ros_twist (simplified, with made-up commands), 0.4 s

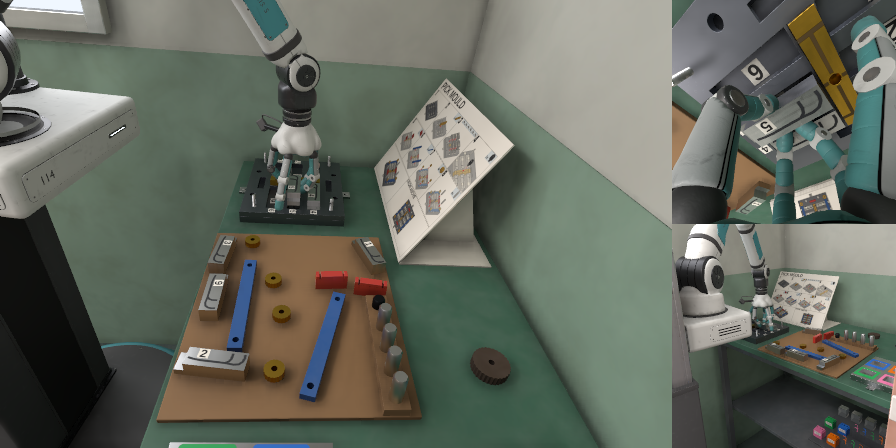R 471 276 59, 0 0 -100, 99 12 0, 24, tips 0 -22 146, 89 -29 145, 11 16 146, -11 16 146, -91 -30 145. Base. Camera 601 -517 502, -3 83 -56, 99 9 8

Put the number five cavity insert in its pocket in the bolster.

twist: {linear: {x: -0.001, y: 0.001, z: -0.014}, angular: {x: 0.00, y: 0.00, z: 0.00}}
gripper: {position: 0.010}
thumb: {thumb_x: 0.000, thumb_y: 0.000, thumb_z: 0.000}
index: {index_x: 0.000, index_y: 0.000, index_z: 0.000}
middle: {middle_x: 0.005, middle_y: 0.000, middle_z: 0.000}
ring: {ring_x: -0.002, ring_y: -0.003, ring_z: 0.000}
little: {little_x: 0.000, little_y: 0.000, little_z: 0.000}
cmd_vel: {linear: {x: 0.000, y: 0.000}, angular: {z: 0.000}}
